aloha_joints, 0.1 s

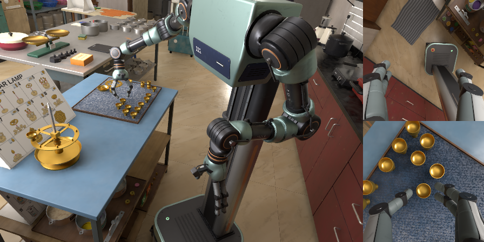R joints -19 62 62 93 -70 -36, 272 -597 847, 1 34 -94, 100 -1 0, 44, tips 0 -31 146, 12 30 147, -12 30 147. L joints -40 0 140 0 -100 89, 203 236 912, 0 0 -100, -1 -100 0, 126, tips 0 75 145, 12 -74 147, -12 -74 147. Torso joints 836. Base. Camera 571 646 1526, -41 -73 -55, -90 43 10
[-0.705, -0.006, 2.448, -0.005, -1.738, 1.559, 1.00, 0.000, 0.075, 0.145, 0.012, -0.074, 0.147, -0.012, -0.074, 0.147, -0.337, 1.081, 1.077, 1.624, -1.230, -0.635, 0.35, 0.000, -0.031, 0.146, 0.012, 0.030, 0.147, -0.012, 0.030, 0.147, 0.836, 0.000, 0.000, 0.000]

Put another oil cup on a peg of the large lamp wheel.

[-0.704, -0.005, 2.447, -0.005, -1.738, 1.560, 1.00, 0.000, 0.075, 0.145, 0.012, -0.074, 0.147, -0.012, -0.074, 0.147, -0.255, 1.010, 0.995, 1.533, -1.261, -0.663, 0.26, 0.000, -0.025, 0.146, 0.012, 0.024, 0.147, -0.012, 0.026, 0.147, 0.836, 0.000, 0.000, 0.000]
